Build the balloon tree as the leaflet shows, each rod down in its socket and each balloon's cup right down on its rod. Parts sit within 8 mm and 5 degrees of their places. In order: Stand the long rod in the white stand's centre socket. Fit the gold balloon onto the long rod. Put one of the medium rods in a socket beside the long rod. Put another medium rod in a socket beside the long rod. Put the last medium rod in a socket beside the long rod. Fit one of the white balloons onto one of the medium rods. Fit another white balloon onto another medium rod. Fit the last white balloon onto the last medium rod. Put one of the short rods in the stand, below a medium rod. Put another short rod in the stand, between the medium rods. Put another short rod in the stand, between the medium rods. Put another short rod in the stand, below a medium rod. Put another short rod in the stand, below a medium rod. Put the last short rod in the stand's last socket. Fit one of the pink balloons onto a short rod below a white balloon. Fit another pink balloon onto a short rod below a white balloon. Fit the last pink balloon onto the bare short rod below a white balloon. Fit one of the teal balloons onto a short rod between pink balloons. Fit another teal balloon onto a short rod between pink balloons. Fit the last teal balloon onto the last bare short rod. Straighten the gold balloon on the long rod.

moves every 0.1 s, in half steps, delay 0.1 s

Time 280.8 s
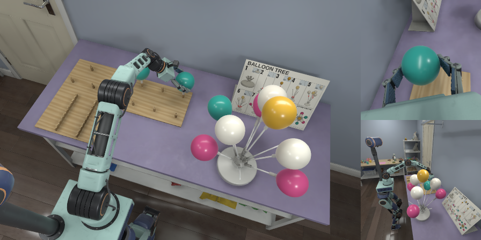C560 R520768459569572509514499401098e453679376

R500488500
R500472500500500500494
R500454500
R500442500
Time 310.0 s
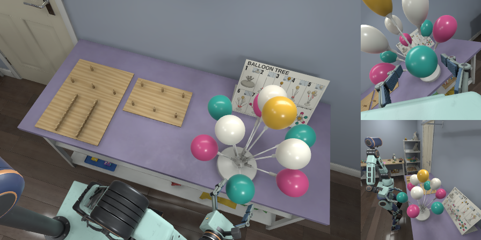C560 R560726302556529578573526437118e475636275

R514434508490488500500
R531418535486484501500
R540410547484482501500
R541410553484484501500
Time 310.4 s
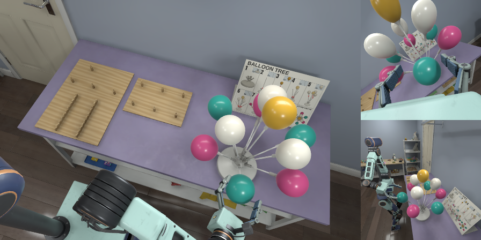C560 R563712304548536580579522442118e468632280

R537414556485486499500
R536412560487486496500
R534414561487486496500
R535416563485486499500
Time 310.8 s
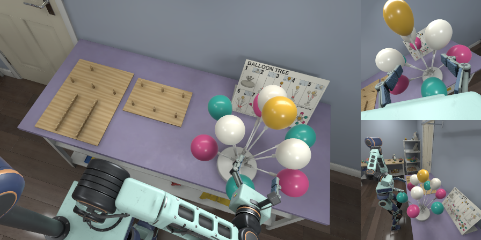C560 R572692317539546580585515450118e465631285

R533418565485488497500
R529420566487488496500
R527418566487490494500
R526426562489490494500
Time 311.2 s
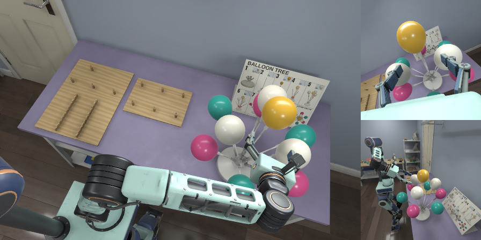C560 R579674331532555578590509457118e469632288

R521440555491492496500e531512504
R516454540493494497500
R508468523
R505484513500498498500
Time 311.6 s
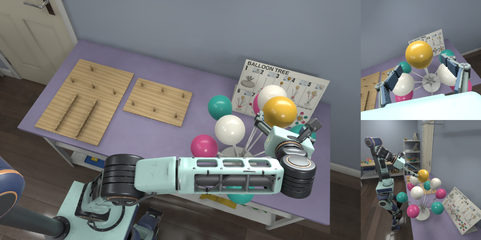C560 R583662341528560575592504462118e476634290

R501494506
hold
hold
hold
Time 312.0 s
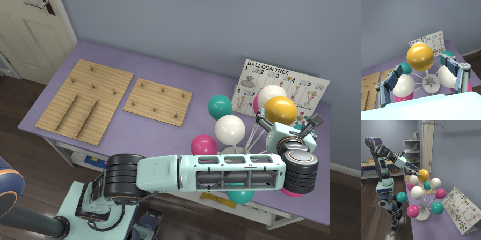C560 R584661342528560575593503462118e477635291

hold
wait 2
R503512514498502500500
R507526527498502502500
R512536542
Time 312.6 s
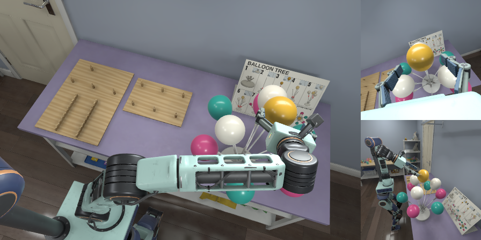C560 R584662343529560575592503462118e477635291

R517542548
R515540546
R512530539
R508516521
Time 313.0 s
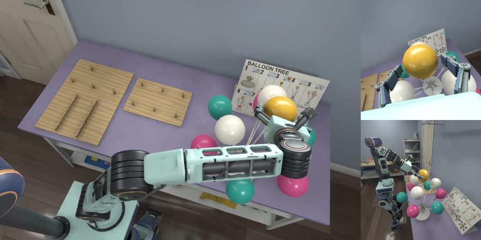C560 R587670353528560575592504462118e480636293

R504508509
hold
hold
R500498500500500502475
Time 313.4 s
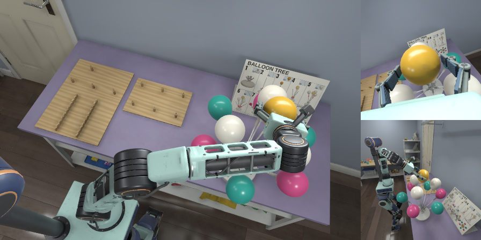C560 R588673356528560574592504462118e481636294

hold
hold
hold
hold
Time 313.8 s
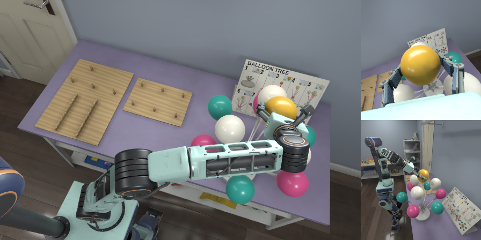C560 R588673356528561575592505462101e481637294

hold
hold
R494500501500500498500
R488500502499498496494
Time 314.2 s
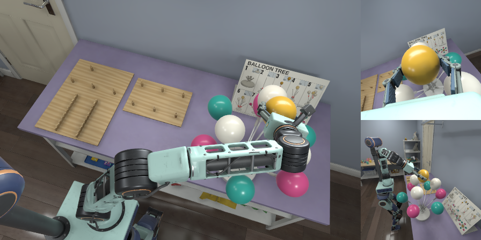C560 R588672356528561575592505462097e481637294

R483500505501498494500
R483500505501496494500
R486500503
R492500502
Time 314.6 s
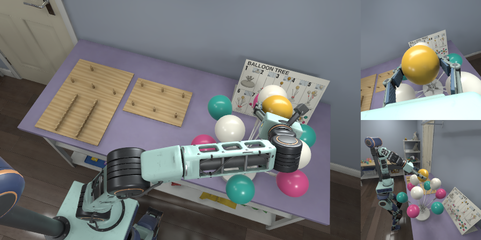C560 R585672357529559575593501463096e477635294

hold
hold
hold
R500500500500500498510
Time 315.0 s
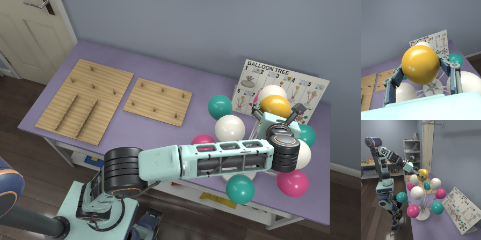C560 R584672357529559575593501464096e476634294

R500500500500500498509
hold
hold
R500500500500500500525
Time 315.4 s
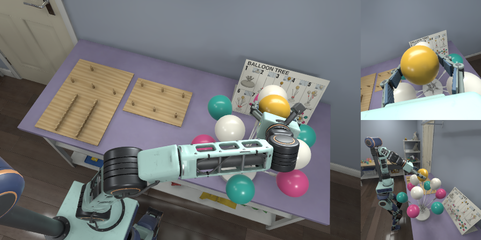C560 R584672357529559575593500464105e476634294

hold
hold
hold
hold
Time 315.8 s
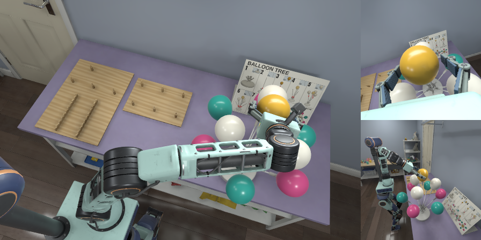C560 R584672357529559575593500464124e476634294

hold
R500500498
R496492491
R492484479
R488474468
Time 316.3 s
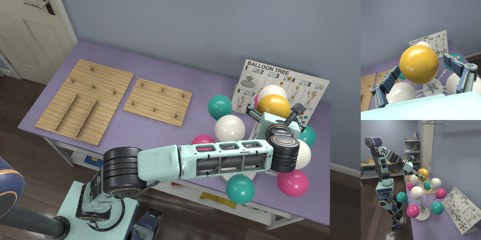C560 R583672356529559575593500464130e475634294

R484470460
R483466456
R483462454500498500508
R481452443
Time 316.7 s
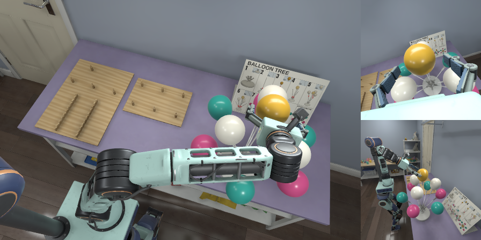C560 R580665348529559575593500464130e472632292

R479442435500500502500
R480440439
R484448450
R490466469
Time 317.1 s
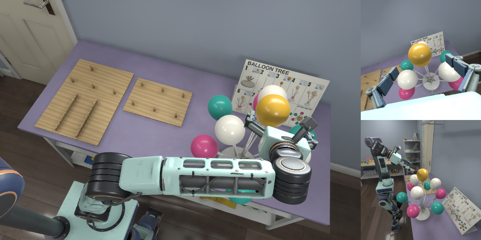C560 R576653335529559575593500464138e470632290

R495480483
R498492492
hold
hold
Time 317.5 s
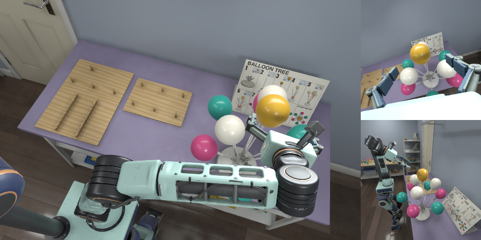C560 R574648330529559575593501464138e470632289

hold
R504506511496500501500
R507514523492500500481
R510526543488502500500
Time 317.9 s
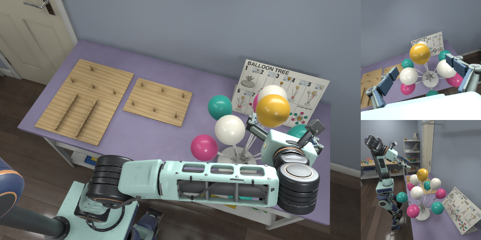C560 R575649331529561574593500464138e471632289

R512534553484502503500
R511538555482502503500
R509536549484502501500
R503522534490502500500
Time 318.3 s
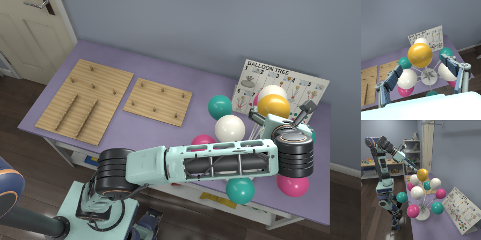C560 R577656342528569566593498463119e473633293

R499512518494502499500
R501506506
R500502502
hold
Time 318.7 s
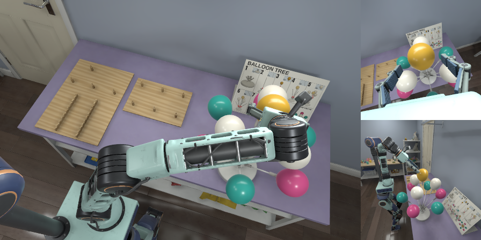C560 R578659346529572563593496462119e473633295

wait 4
R504514509
R510528520500502502500
R517542533
R520548541
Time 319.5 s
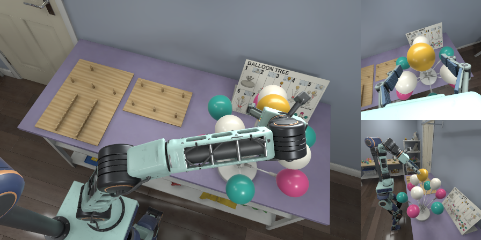C560 R578662348529572563592496462119e473633295

R518544539
R514536530
R508522519
R503508507
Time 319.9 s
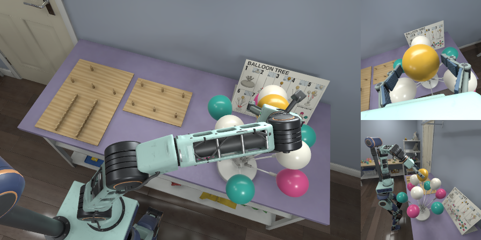C560 R582671356529572563592497462119e476634298

hold
hold
R500500500500500500475
hold
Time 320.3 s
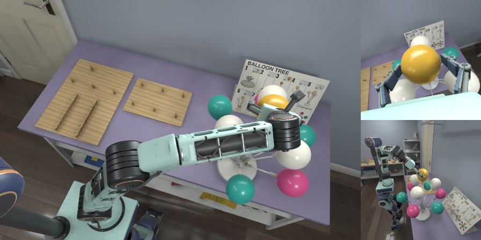C560 R583672357529572563592496462119e477634298

hold
hold
hold
hold
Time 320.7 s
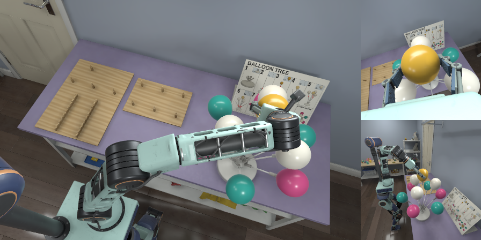C560 R583672357529572563592496462099e477634298

R504502499500500500492
R507502497500502502500
R513500493501504504500
R517500493503504504504
